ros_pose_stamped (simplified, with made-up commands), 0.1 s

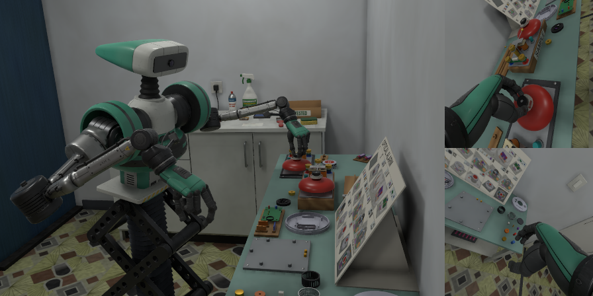R 429 -362 193, 0 0 -100, 100 9 0, 49, tips 15 14 124, 24 79 125, 6 79 125, -10 40 66, -21 39 60. L 357 544 80, 0 1 -100, -86 52 0, 20, tips 19 -30 125, 23 -67 125, 6 -63 125, -10 -40 60, -21 -40 55. Base. Camera 995 -1192 648, -48 83 -28, 88 48 -7
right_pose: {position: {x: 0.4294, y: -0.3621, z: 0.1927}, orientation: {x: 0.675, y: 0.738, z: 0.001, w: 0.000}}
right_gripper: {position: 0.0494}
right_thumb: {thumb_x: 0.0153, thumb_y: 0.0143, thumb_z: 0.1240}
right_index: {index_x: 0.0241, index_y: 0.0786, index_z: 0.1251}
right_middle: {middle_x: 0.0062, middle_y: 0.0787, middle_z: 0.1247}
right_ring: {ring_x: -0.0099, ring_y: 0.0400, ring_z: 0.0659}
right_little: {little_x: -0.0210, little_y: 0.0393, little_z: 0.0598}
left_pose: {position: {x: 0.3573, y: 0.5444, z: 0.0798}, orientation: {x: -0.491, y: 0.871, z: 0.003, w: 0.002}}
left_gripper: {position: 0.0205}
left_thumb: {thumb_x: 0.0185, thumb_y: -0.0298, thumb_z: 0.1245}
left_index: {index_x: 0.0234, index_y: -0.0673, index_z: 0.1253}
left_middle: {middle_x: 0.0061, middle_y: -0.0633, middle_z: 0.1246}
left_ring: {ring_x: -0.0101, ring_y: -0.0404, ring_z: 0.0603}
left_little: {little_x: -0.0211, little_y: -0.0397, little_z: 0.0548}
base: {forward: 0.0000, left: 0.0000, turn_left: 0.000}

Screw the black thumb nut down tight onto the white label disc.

right_pose: {position: {x: 0.4296, y: -0.3625, z: 0.1923}, orientation: {x: 0.675, y: 0.738, z: 0.001, w: 0.000}}
right_gripper: {position: 0.0498}
right_thumb: {thumb_x: 0.0154, thumb_y: 0.0140, thumb_z: 0.1239}
right_index: {index_x: 0.0241, index_y: 0.0786, index_z: 0.1250}
right_middle: {middle_x: 0.0062, middle_y: 0.0786, middle_z: 0.1246}
right_little: {little_x: -0.0215, little_y: 0.0393, little_z: 0.0591}
left_pose: {position: {x: 0.3583, y: 0.5440, z: 0.0795}, orientation: {x: -0.337, y: 0.942, z: 0.003, w: 0.003}}
left_gripper: {position: 0.0058}
left_thumb: {thumb_x: 0.0165, thumb_y: -0.0528, thumb_z: 0.1155}
left_index: {index_x: 0.0224, index_y: -0.0532, index_z: 0.1213}
left_middle: {middle_x: 0.0061, middle_y: -0.0563, middle_z: 0.1216}
left_ring: {ring_x: -0.0101, ring_y: -0.0413, ring_z: 0.0573}
left_little: {little_x: -0.0209, little_y: -0.0399, little_z: 0.0534}
